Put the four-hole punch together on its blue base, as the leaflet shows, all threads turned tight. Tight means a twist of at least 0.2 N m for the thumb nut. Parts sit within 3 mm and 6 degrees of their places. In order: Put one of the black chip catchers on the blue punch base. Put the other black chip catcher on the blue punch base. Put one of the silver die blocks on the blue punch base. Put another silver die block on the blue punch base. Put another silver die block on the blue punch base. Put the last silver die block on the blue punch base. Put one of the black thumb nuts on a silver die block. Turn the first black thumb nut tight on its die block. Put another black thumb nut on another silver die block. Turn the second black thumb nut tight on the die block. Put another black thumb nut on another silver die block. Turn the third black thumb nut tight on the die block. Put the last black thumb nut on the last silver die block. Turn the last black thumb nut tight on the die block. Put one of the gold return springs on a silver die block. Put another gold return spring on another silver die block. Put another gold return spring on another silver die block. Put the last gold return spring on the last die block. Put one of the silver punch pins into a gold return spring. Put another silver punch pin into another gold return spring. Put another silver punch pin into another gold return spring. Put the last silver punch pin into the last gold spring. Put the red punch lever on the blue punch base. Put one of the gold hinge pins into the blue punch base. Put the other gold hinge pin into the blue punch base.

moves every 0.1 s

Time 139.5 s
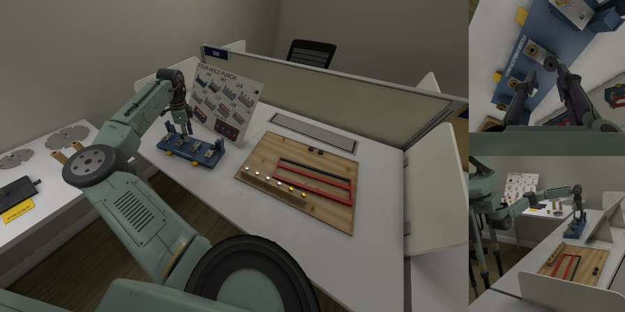C548 R443617385500600500488500599038e426568296 E512548

R478500501e499497498
R463500496e495499494
R469500493e494499492
R490500493
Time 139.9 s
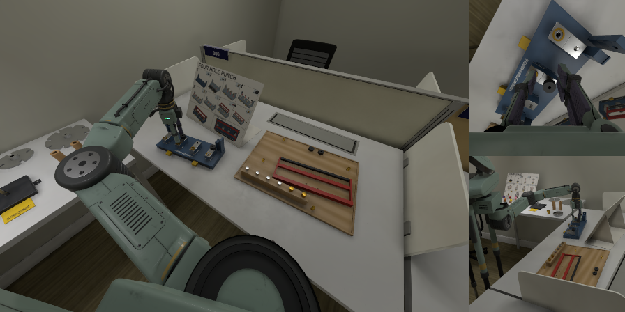C548 R432617383500600500488500599038e425567294 E512548

R520500498
R541500504
R535500506
R510500506
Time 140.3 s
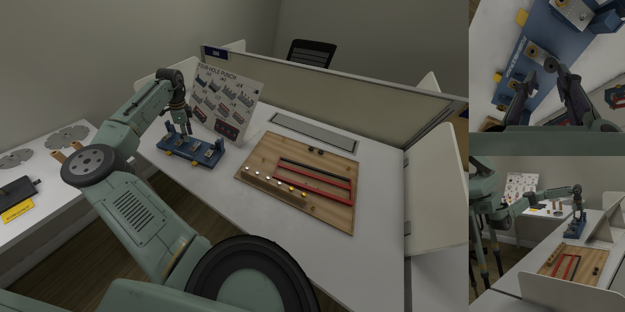C548 R443617384500600500488500599038e426567296 E512548

R480500501e499497498
R463500497
R469499493
R490500493
